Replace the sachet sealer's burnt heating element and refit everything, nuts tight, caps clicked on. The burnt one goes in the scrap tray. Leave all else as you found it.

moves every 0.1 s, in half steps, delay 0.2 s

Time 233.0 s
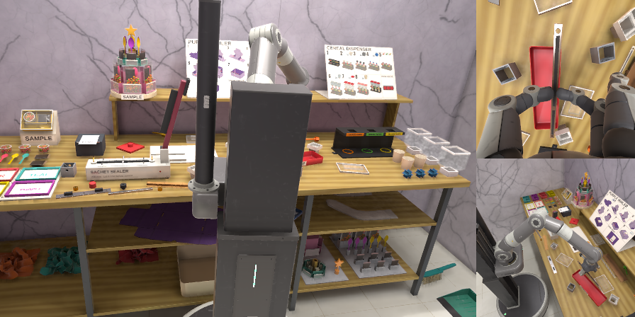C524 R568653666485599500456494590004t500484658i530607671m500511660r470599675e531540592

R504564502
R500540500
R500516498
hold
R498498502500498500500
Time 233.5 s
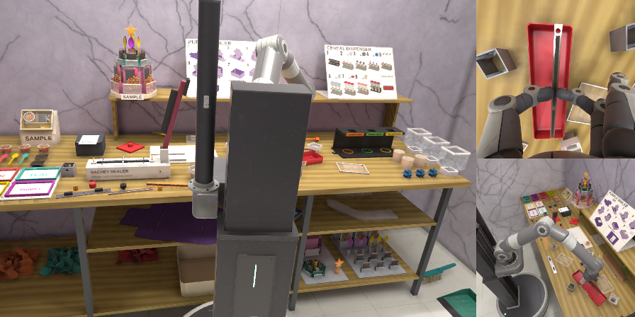C524 R573667666485599500456493590004t500484658i530607671m500511660r470599675e535547597

hold
R498500500
hold
hold
hold
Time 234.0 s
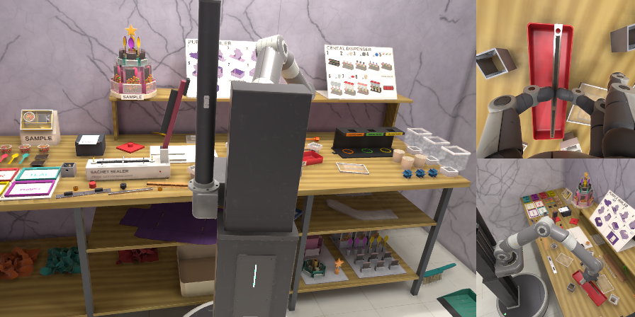C524 R572667667485599500455493589004t500484658i530607671m500511660r470599675e535547597

R502510500e497508506
R504522502500500502500e501516510
R502528502
R502530500
R500532498
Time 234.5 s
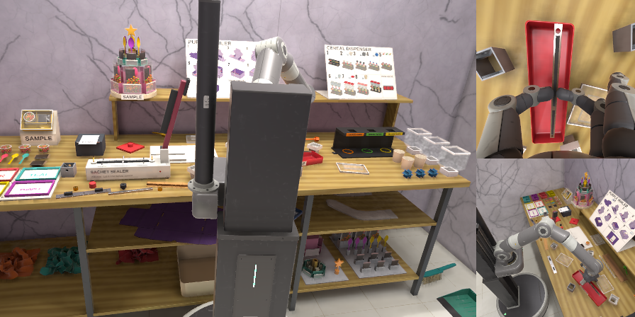C524 R572670667484599500455493589004t500484658i530607671m500511660r470599675e535549598

R500530500
R502526500
R500522500
R500512500
hold
